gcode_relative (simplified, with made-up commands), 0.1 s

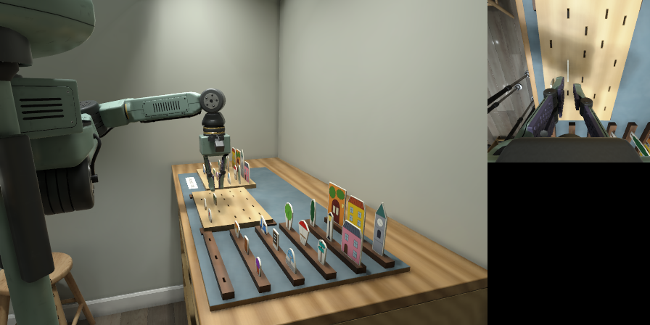R 659 -37 101, 1 0 -100, 71 -70 0, 16. Base. Camera -54 -545 369, 84 49 -23, 50 -87 -1

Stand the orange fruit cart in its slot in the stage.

G91 G1 X-14.5 Y-16.2 Z0.9
